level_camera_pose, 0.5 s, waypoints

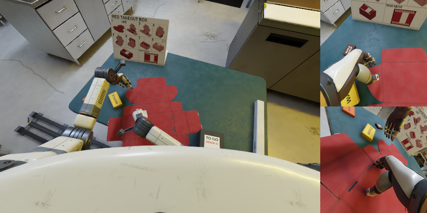R -124 691 261, 0 100 1, -36 -1 93, 88, tips 11 -5 124, 21 98 125, 4 97 124, -12 99 122, -28 99 105. L -199 645 504, 52 85 -7, 39 -31 -86, 31, tips 15 -24 124, 21 -70 125, 3 -70 125, -12 -71 122, -27 -72 109. Base. Head 0 62. Camera 1457, 0 88 47, 100 0 0
R469673315500600501464499593088t500500500i500500500m500500500r500500500l500500500 L450661376552585493539469414031t500500500i500500500m500500500r500500500l500500500 B500500500 E500500

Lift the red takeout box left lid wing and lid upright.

R470676315500600501464500593086t504503501i500499501m500500501l500501500 L449664378528593475518469407031 E500498
